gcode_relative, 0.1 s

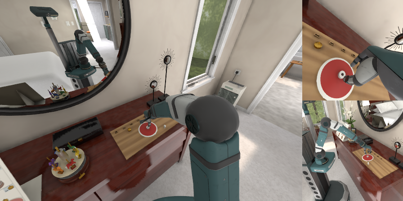R 558 198 75, 0 0 -100, 94 34 0, 20, tips 15 23 125, 15 71 125, 7 44 74. Base. Camera 27 173 675, 80 0 -60, 0 -100 0

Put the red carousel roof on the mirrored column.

G91 G1 X-0.5 Y0.1 Z-6.6 A0.0 B0.0 C0.0 S21.2
M100 (index) 0.1 1.0 0.1
